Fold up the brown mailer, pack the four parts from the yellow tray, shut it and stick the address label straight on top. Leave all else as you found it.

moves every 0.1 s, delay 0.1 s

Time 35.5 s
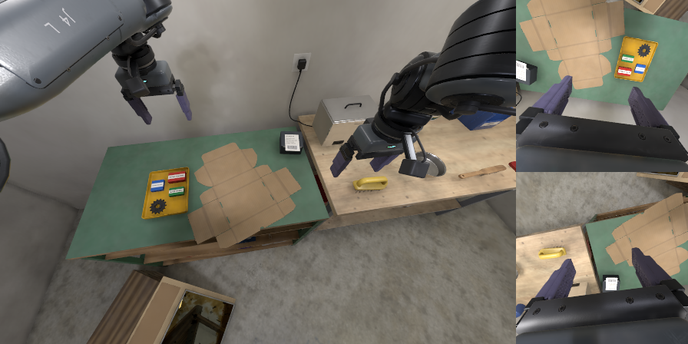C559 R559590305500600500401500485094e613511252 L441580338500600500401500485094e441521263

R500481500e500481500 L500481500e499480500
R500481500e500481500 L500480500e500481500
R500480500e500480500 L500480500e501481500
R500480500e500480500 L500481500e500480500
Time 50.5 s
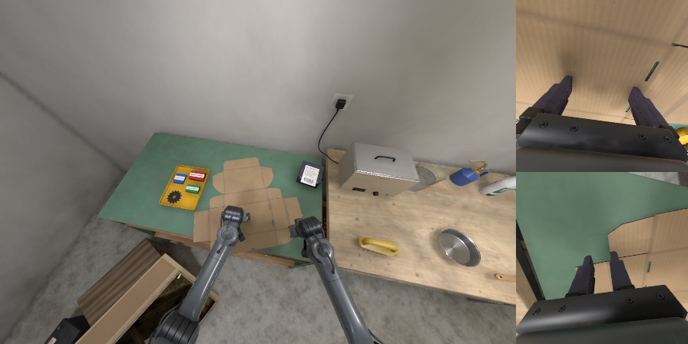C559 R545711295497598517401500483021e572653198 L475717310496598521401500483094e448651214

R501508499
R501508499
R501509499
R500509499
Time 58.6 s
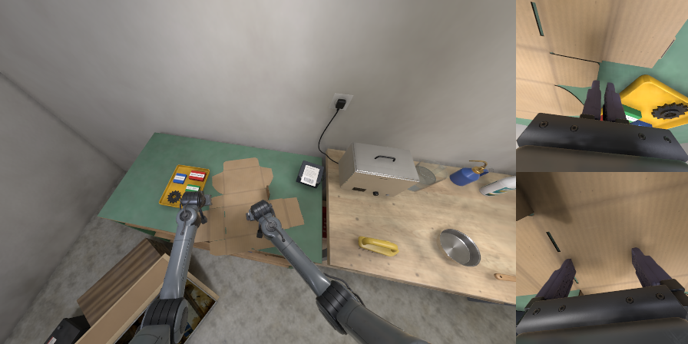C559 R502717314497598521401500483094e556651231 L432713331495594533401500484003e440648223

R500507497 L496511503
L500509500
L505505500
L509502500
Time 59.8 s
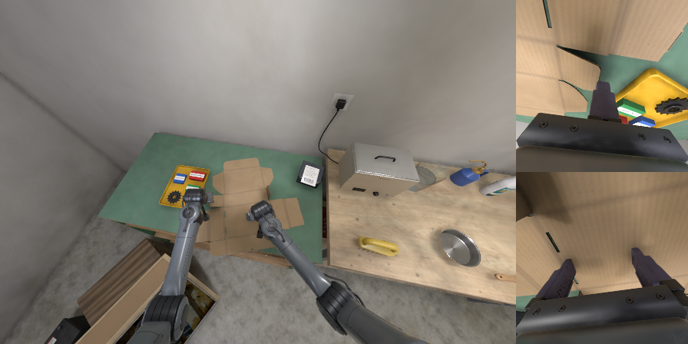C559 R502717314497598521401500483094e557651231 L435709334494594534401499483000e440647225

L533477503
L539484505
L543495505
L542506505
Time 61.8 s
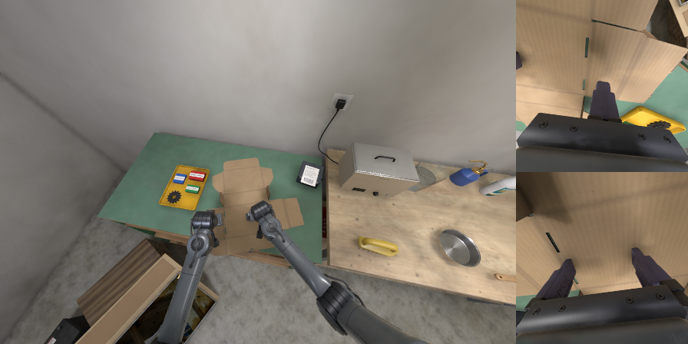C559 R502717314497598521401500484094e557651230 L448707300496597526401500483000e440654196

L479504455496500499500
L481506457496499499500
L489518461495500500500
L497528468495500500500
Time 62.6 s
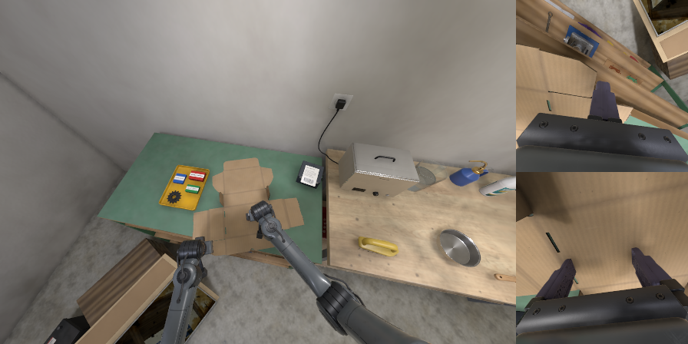C559 R502717314497598521401500484094e557651230 L441719277497598517401500483000e443653178

L507499500
L507498501
L507495501
L506489501
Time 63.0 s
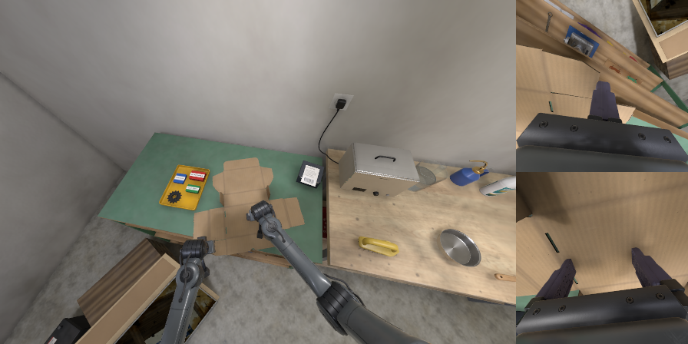C559 R502717314496598521401500483094e557651230 L442718277496598517402499483000e441653178

L509482502
L512476502
L518472503
L524472505
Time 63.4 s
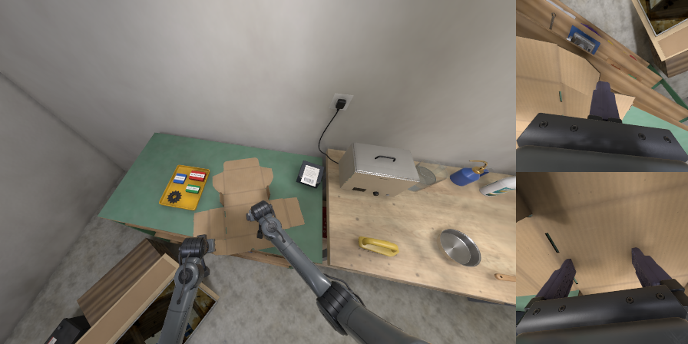C559 R502717314496598521401500483094e557651230 L445710278496599517401499483000e439653178

L532476506502500499500
R501507497 L538482507503500499500
L541493506
L541502506
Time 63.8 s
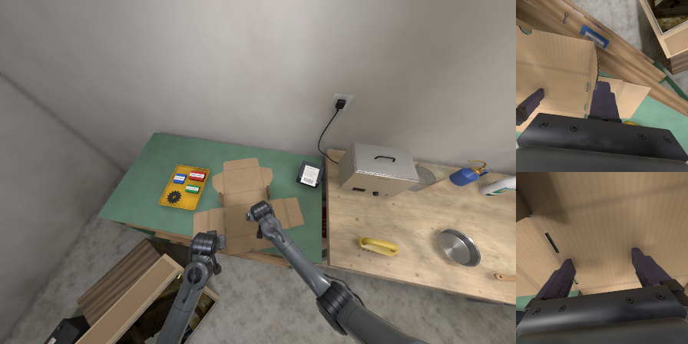C559 R501717314496598521401500483094e557651230 L459700280496598519401499483000e433653183

L536515505
L529526504
L519531502
L509529500
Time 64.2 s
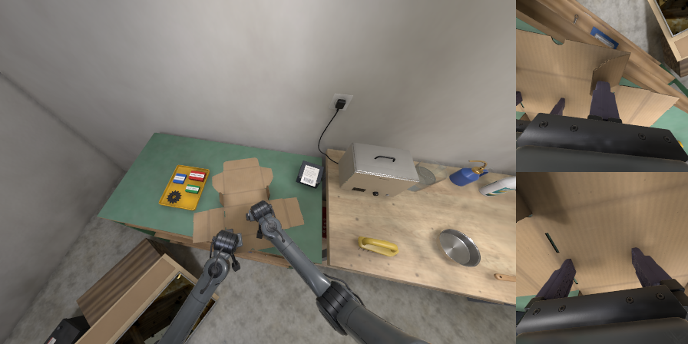C559 R501717314496598521401500483094e557651230 L473708283496598519401500483000e433653192

L503522499
L501513499
L500506499
hold
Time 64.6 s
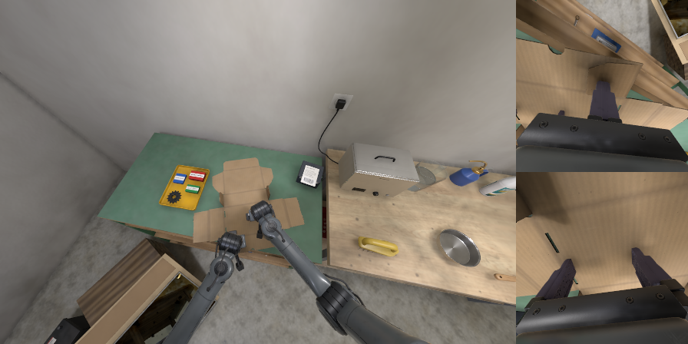C559 R502717314496598521401500483094e557651231 L475716283497598519401500483000e436654193

hold
R492497497 L497492486
R482489497 L493481472
R470491496500500501500 L490482463495500499500
R469501497500500502500 L490491464491500499500
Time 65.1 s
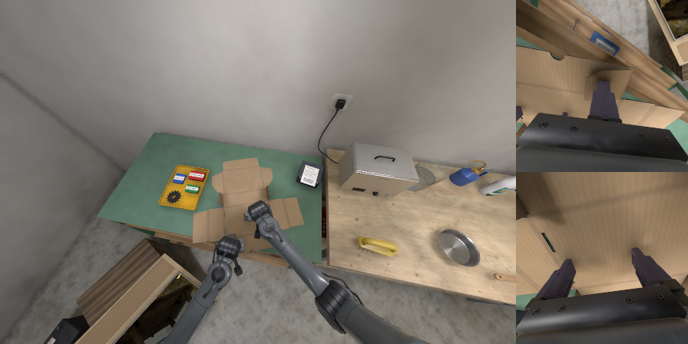C559 R498715313497598520401500483094e555651232 L474711277497598519401500483000e432653188

R482508497 L485505473492500499500
R494509497 L477515483494500499500
R500511497 L484512492
R502512496 L495502499
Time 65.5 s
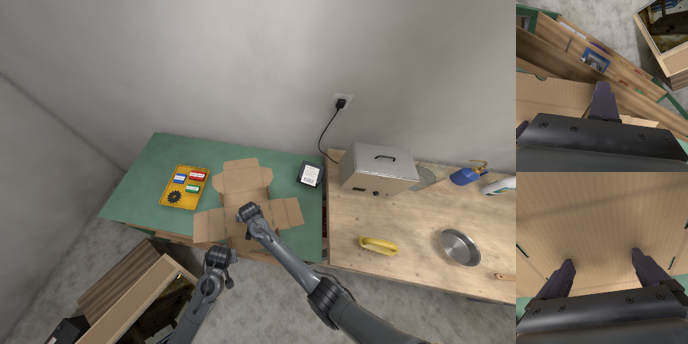C559 R489717312495598520401499483094e550649233 L466712265499600508401500483000e434652177

R502513496 L498491504501500501500
L498482508503500501500
L497477513505500501500
L496475519508500501500
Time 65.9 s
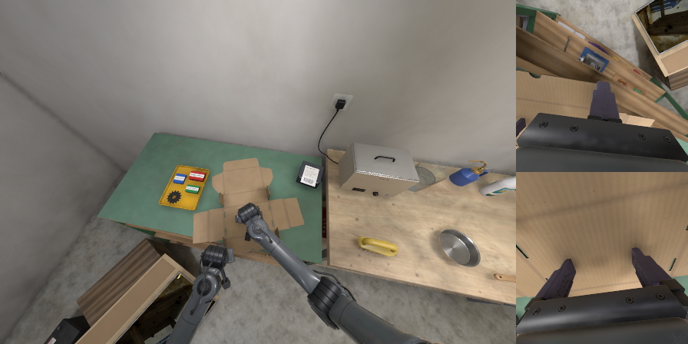C559 R489717312496598521401500483094e550649234 L465710267498600509401500483000e433652177

L495477527509500501500
L495480532508500501500
L494486537506500501500
L493493540
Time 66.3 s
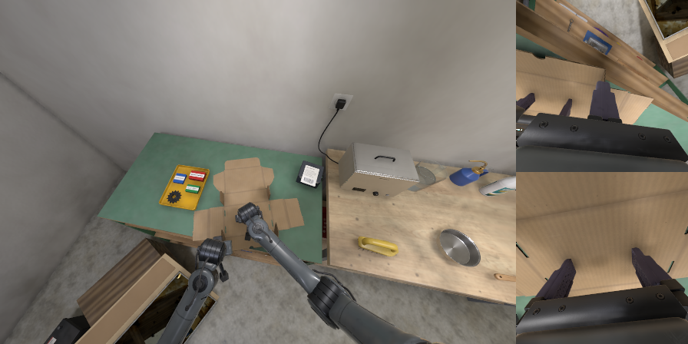C559 R489717312496598521401500483094e550649234 L463700277497598520401500483000e429652183

L493499540
L494504538499500500500
L494509533497500500500
L495509528496500499500
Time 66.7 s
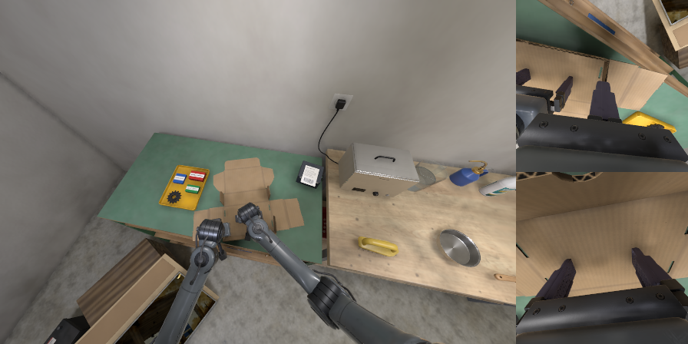C559 R489717312496598521401500483094e550649234 L460699294496598521401500483000e436654196

L495493525
L496476526
L494478532502500501500
L493490538504500501500
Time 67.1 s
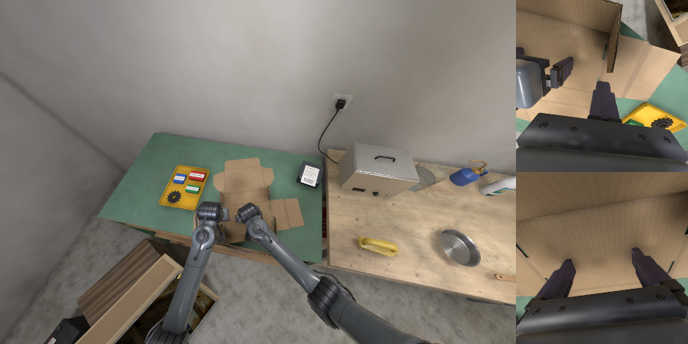C559 R489717312496598521401500483094e550649234 L458695306497598517401500483000e442652209

L493498541504500501500
L493502543504500501500
L493502543505500501500
L492502542505500501500
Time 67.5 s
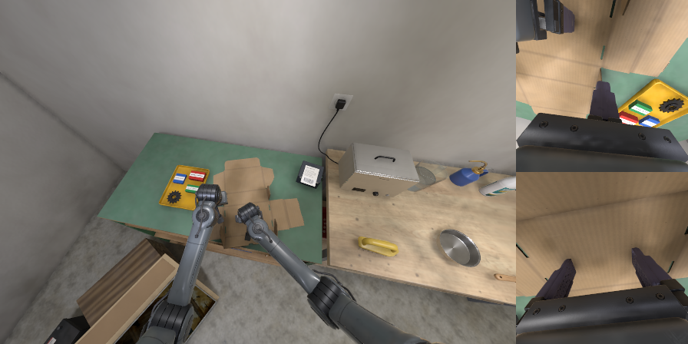C559 R489717312496598521401500483094e550649234 L455693325496597523401500483000e444648223

L492503542505500500500
L493503540505500500500
L496502524
hold
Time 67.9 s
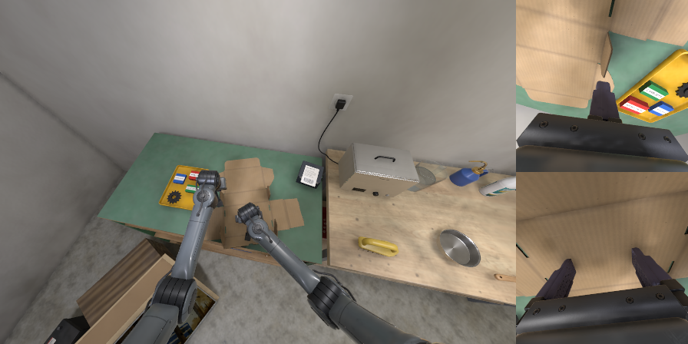C559 R489717312496598521401500483094e550649234 L452694344495595529401500483000e445641237

hold
L499501498
L499503499
L500516503500501501500
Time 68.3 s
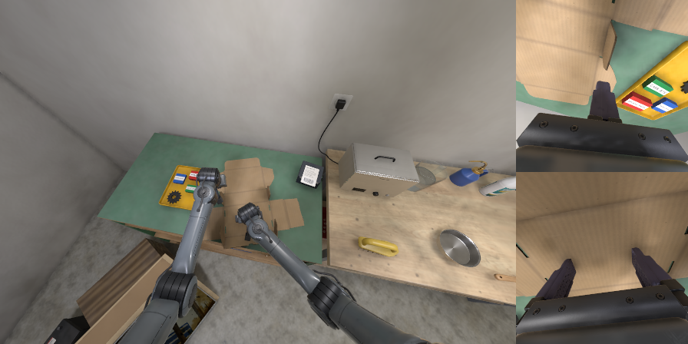C559 R489717312496598521401500483094e550649234 L451694346495595530401500483000e445640239

L500529507
L500535508500501500500
L500532507500502500500
L501514499
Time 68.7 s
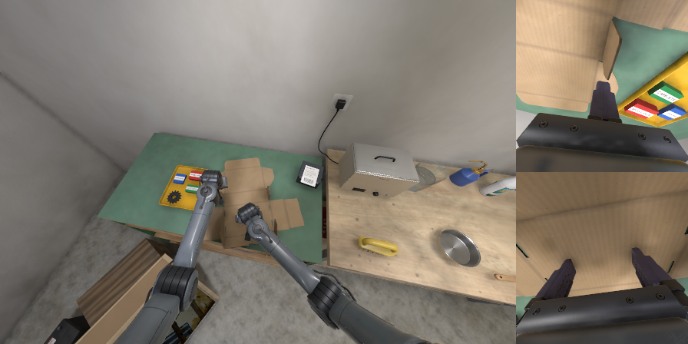C559 R489717312496598521401500483094e550649234 L451705349495595530401500484000e446637243

L502495491
L502484482
L503478477
L504478471
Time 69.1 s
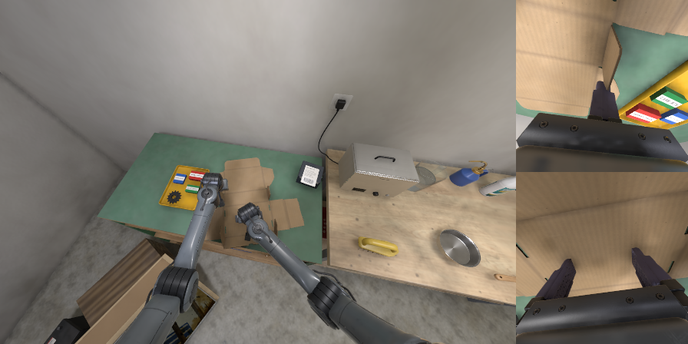C559 R489717312496598521401500483094e550649234 L452705346495595531401499486000e446639240

L504482466
L505493461
L506501459
L506509459
